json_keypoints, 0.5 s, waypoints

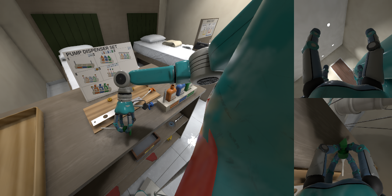R 348 -189 825, -32 44 -84, 27 89 37, 19, tips 0 -17 122, 16 0 123, 0 16 122, -15 0 122. L 229 105 1492, -71 -41 57, -59 79 -17, 126, tips 0 73 123, 73 0 123, 0 -73 123, -73 0 123. Base. Head -52 41. Camera 128 -66 1212, 46 -59 -66, -78 -62 0
{"right": {"points": [385.7, -242.4, 925.9, 342.5, -206.4, 818.1, 353.1, -171.7, 832.5], "thumb": [0.0, -16.7, 122.2], "index": [16.5, 0.0, 122.6], "middle": [0.0, 15.7, 121.6], "ring": [-15.3, 0.0, 122.0]}, "left": {"points": [314.3, 153.9, 1423.4, 185.5, 162.4, 1478.9, 271.7, 47.3, 1504.3], "thumb": [0.0, 72.7, 123.1], "index": [72.8, 0.0, 123.1], "middle": [0.0, -72.8, 123.1], "ring": [-72.8, 0.0, 123.1]}, "base": [0.0, 0.0, 0.000], "head": [-0.902, 0.722]}

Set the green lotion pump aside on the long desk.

{"right": {"points": [380.1, -236.7, 904.5, 338.9, -193.2, 799.8, 345.1, -171.4, 809.3], "thumb": [0.0, -5.3, 116.1], "index": [-1.5, -2.0, 111.6], "middle": [1.0, 1.6, 114.6], "ring": [-0.4, -2.0, 113.9]}, "left": {"points": [314.4, 153.9, 1423.4, 185.6, 162.4, 1478.9, 271.9, 47.2, 1504.3]}, "base": [0.0, -0.1, 0.000], "head": [-0.900, 0.721]}
